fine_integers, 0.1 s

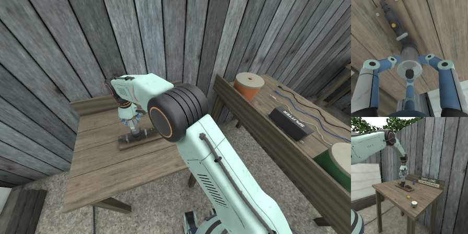R 495 391 151, 0 1 -100, -70 72 1, 44, tips 0 -29 146, 25 15 146, -26 18 147. Base. Camera 50 203 699, 65 -7 -76, -10 -99 0
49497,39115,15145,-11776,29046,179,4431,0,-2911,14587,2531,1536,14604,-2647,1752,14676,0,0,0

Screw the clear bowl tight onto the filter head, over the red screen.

49470,38906,15045,-3867,31193,87,2938,0,-1459,14066,741,468,13789,-653,391,13825,4,-1,-2
